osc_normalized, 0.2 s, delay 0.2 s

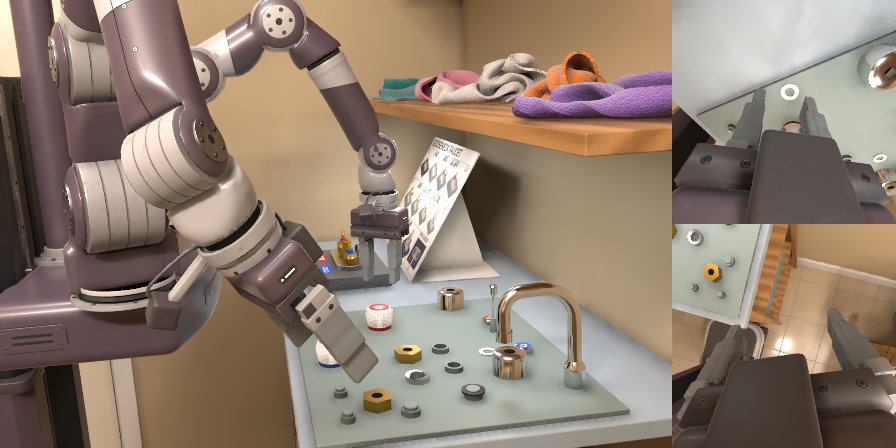R 276 -394 186, 50 23 -83, 43 -90 1, 94. L 429 183 74, -1 1 -100, 82 -57 -1, 41. Base. Camera 230 -970 423, 10 97 -21, 99 -12 -6

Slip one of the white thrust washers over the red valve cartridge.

[0.000, 0.000, 0.000, 0.000, 0.000, 0.000, -1.00, 0.000, 0.001, -0.004, 0.000, 0.000, 0.000, 0.12, 0.000, 0.000, 0.000]
